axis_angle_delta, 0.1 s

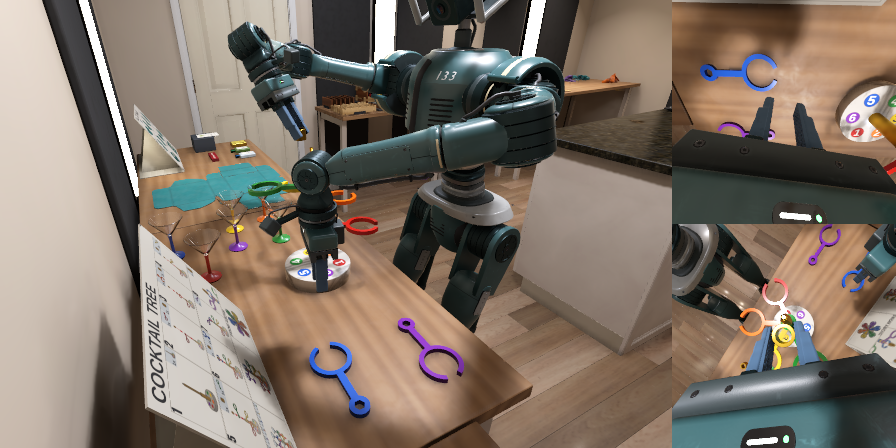R 452 -19 372, -36 35 -86, 70 71 0, 27. L 523 230 157, 0 0 -100, -21 -98 0, 28. Base. Camera 741 766 566, -38 -80 -46, -90 44 -2

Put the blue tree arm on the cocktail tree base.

right position: 0.0 0.0 0.0; gripper: 0.0
left position: 0.2 2.5 -1.8; rotation: 0.00 0.00 1.00 19.0
